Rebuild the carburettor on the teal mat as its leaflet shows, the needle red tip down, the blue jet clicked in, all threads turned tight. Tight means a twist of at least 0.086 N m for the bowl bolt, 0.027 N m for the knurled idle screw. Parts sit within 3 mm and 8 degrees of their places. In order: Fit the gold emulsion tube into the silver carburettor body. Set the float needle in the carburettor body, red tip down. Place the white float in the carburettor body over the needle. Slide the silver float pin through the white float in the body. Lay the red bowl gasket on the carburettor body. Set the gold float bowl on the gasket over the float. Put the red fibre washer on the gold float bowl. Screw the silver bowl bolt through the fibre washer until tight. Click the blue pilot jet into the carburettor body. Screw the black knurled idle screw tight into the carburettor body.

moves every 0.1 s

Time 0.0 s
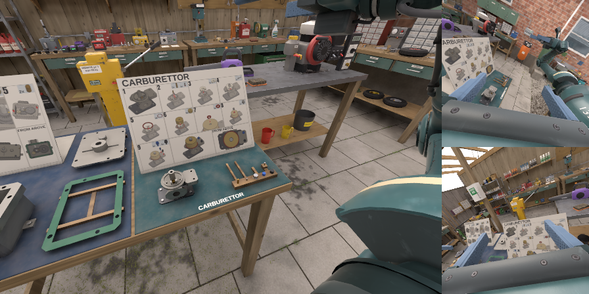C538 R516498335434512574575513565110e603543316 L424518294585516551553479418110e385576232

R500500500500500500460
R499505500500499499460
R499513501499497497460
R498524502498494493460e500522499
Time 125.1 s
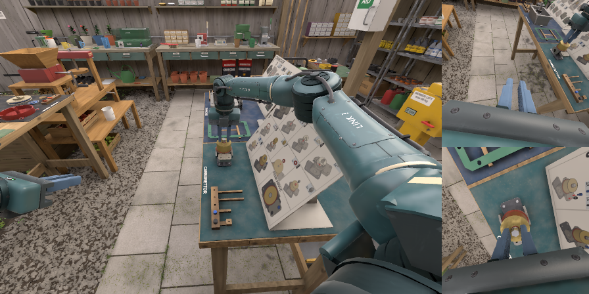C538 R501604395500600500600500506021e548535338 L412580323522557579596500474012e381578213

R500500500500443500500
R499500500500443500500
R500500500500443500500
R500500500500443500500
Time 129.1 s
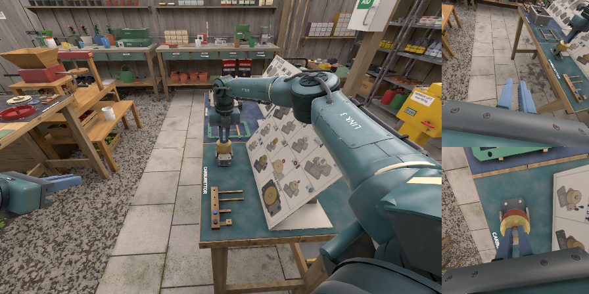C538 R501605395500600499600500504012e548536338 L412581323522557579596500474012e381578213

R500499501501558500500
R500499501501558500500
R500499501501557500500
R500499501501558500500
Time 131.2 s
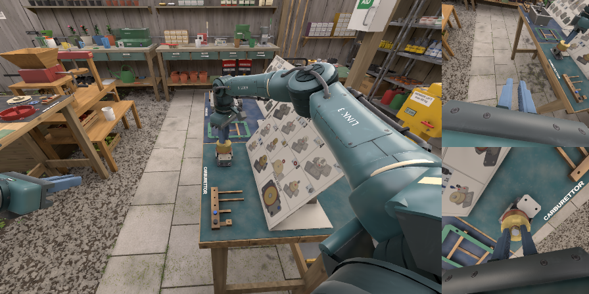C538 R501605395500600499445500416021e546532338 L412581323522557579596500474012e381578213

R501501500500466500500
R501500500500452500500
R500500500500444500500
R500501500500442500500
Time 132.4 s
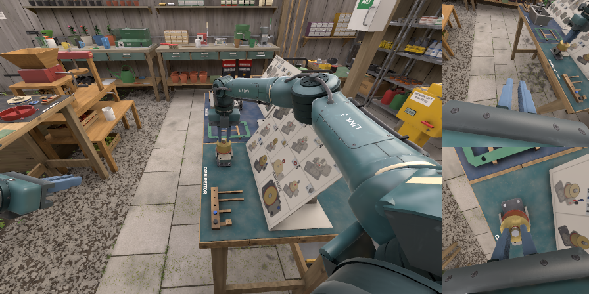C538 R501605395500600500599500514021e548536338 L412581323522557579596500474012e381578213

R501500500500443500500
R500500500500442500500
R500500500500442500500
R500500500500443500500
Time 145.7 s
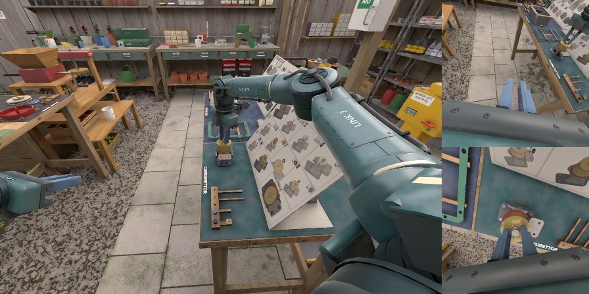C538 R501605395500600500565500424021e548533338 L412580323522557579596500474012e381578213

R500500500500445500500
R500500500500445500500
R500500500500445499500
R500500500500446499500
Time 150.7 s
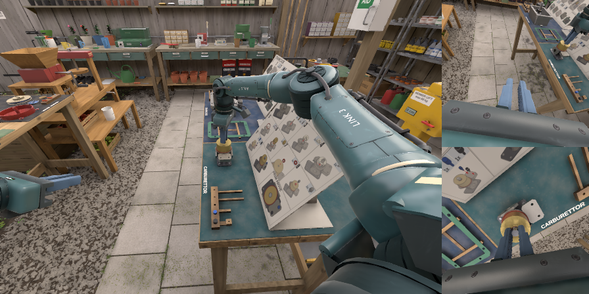C538 R501605395501600499468500405014e547532338 L412580323522557579596500474012e381578213

R500499501500519500500
R500499501500512500500
hold
hold
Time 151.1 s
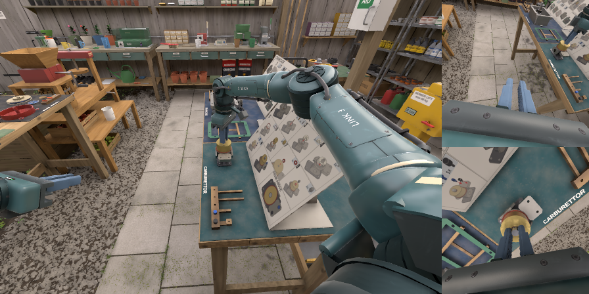C538 R501605395501600499454499411014e546532338 L412580323522557579596500474012e381578213

hold
hold
R500499500501500500510
R500499500501500500507
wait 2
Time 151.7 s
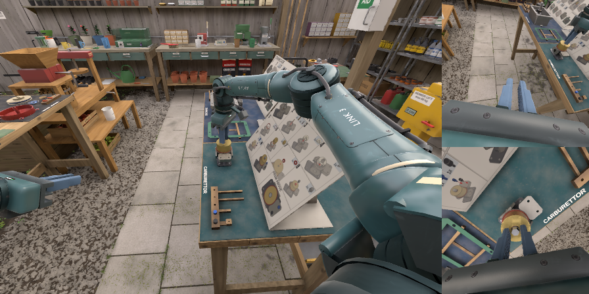C538 R501604395501600500454500411021e547532338 L412580323522557579596500474012e381578213

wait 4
R500501500
hold
hold
hold
R500494499
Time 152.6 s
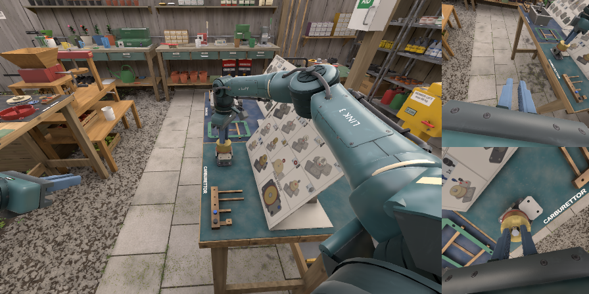C538 R501605395501600500454500411021e547532338 L412580323522557579596500474012e381578213

R500487498500499500500
R500484494502494500500e509484498
R499486486505487499500
R498496475509478498500
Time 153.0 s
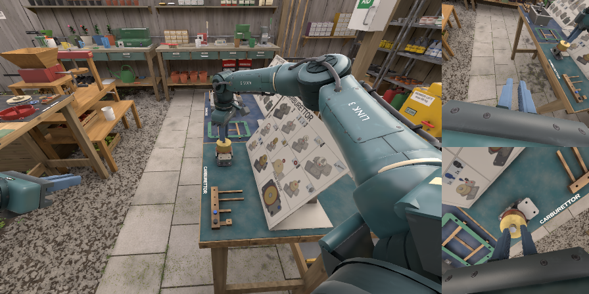C538 R501599392501600503463504407021e551526337 L412580323522557579596500474012e381578213

R497506466512470497500
R496513460514465495500e535497494
R495513457515463493500e532509496
R495513457515464491500e526514497
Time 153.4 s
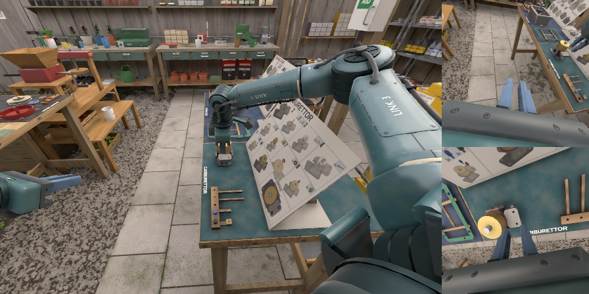C538 R500603377501597524510524403021e565524334 L412580323522557579596500474012e381578213

R495512458515464489500e515516499
R495512457516464486500e507518501
R495512457516465485500e502519502
R495512458516466483500e492522504
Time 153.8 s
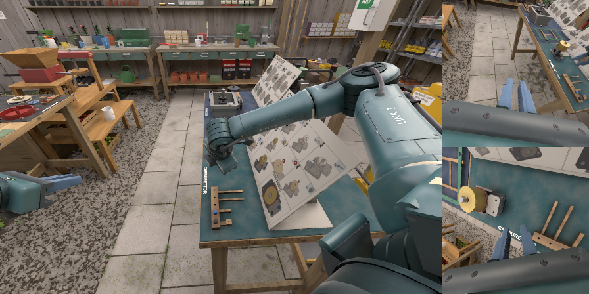C538 R498607359499589546560537429021e569531335 L411580323522557579596500474012e381578213

R495511458516467481500e484521506
R495510457517469479500e474521508
R495511457517470478500e460515508
R495511458516472477500
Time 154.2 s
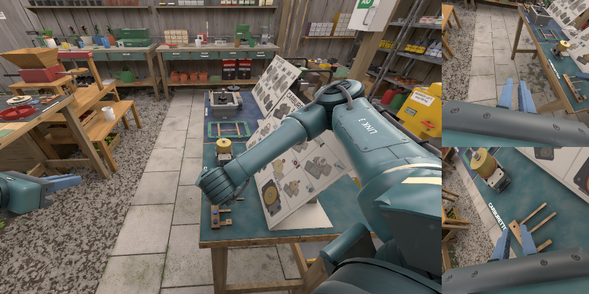C538 R497612341497575566593527474021e558539337 L412580323522557579596500474012e381578213

R495509461516475476500
R497507469513480480500
R498505479509487486500e459505497
R499502489504494493500e474497497
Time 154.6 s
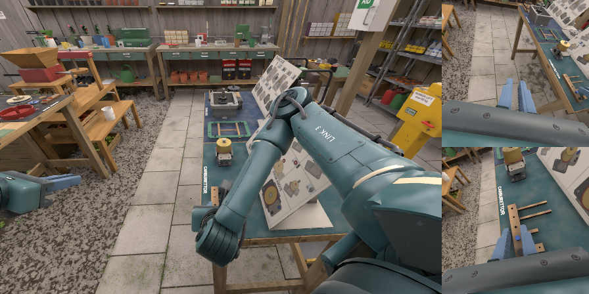C538 R495615327494562578600502506021e538543337 L412580323522557579596500474012e381578213

R499501496
R500501500500500500500
hold
hold
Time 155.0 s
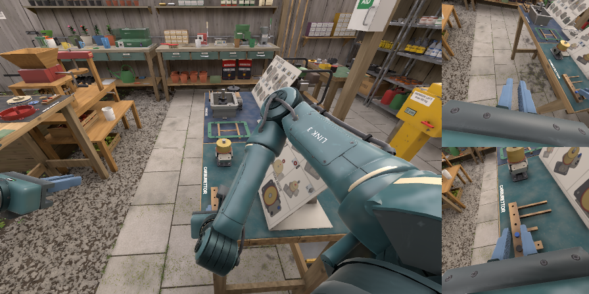C538 R495616326494561579600500508021e534543337 L412581323522557579596500474012e381578213

R500503502
R500506503
R500510504
R499513505
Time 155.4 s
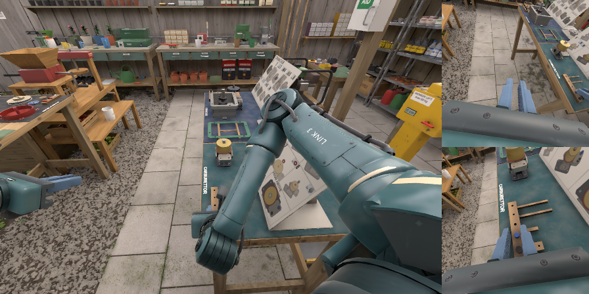C538 R495618327494561579600500507021e535544337 L412581323522557579596500474012e381578213

R499511505
R500508503
R500504501
hold
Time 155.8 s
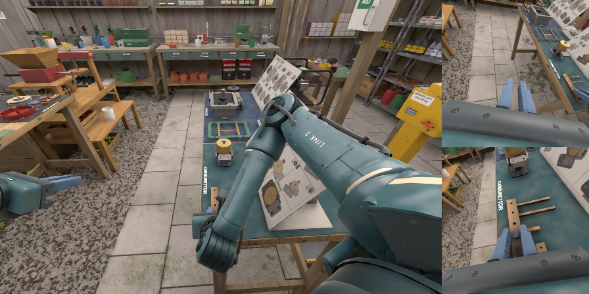C538 R495622329494561579600500507021e535546337 L412581323522557579596500474012e381578213

hold
R500500500500500500479
hold
hold
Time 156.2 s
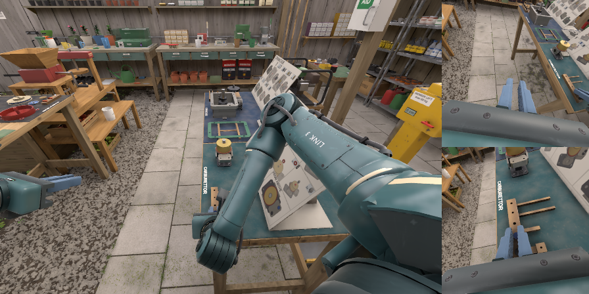C538 R495622329494561579600500507011e535546337 L412581323522557579596500474012e381578213

hold
hold
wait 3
R500493500
R500485501
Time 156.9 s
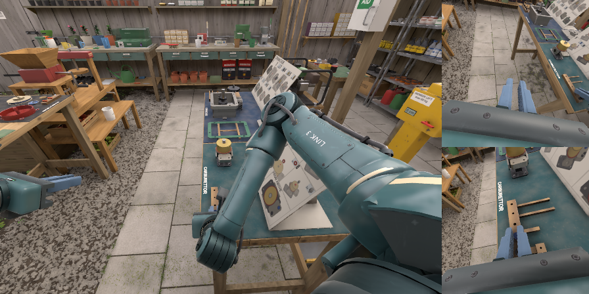C538 R495620329494561579600500507009e535546337 L412581323522557579596500474012e381578213

R502481509500502500500
R504482519499505500500
R507485532499509500500e523480502
R510488543499512500500e526480501
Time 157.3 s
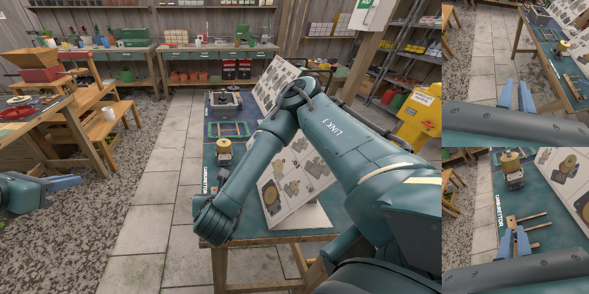C538 R497612339501562578600500498009e542538338 L412580323522557579596500474012e381578213

R512490548500513500500e525484500
R512490549500514500500e521489499
R512490548500514500500e518490499
R511490548500513500500e515492499
